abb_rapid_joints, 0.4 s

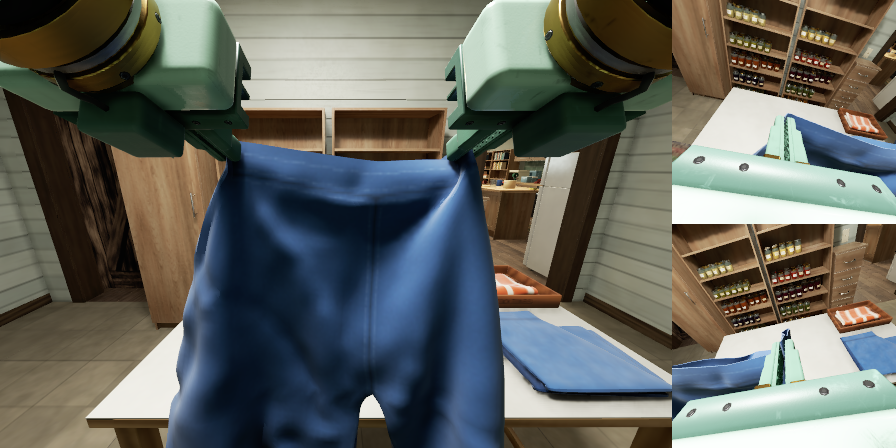R joints 160 38 -83 119 -137 115 42, 455 -133 502, 93 0 -36, 0 -100 0, 6. L joints 143 31 -64 118 126 -140 -48, 454 113 501, 93 -1 -36, -1 -100 1, 3. Torso joints 218. Base. Head 0 14. Camera 213 0 482, 97 0 -25, 0 -100 0
T_ROB_R: MoveAbsJ [160.4,38.1,-83.5,118.9,-136.8,114.6,42.0], vmax, fine, tool0;
T_ROB_R: g_MoveTo 5.7;
T_ROB_L: MoveAbsJ [143.4,30.7,-63.8,117.7,126.1,-140.2,-47.8], vmax, fine, tool0;
T_ROB_L: g_MoveTo 3.0;
Set_torso [218.3];
Set_base [0.0,0.0,0.0];
Set_head [-0.1,14.3];

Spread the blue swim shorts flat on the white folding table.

T_ROB_R: MoveAbsJ [154.5,39.7,-82.6,126.5,-134.0,117.0,47.0], vmax, fine, tool0;
T_ROB_R: g_MoveTo 4.4;
T_ROB_L: MoveAbsJ [142.1,33.4,-68.8,125.4,130.8,-135.6,-42.5], vmax, fine, tool0;
T_ROB_L: g_MoveTo 0.0;
Set_base [-0.2,0.0,0.0];
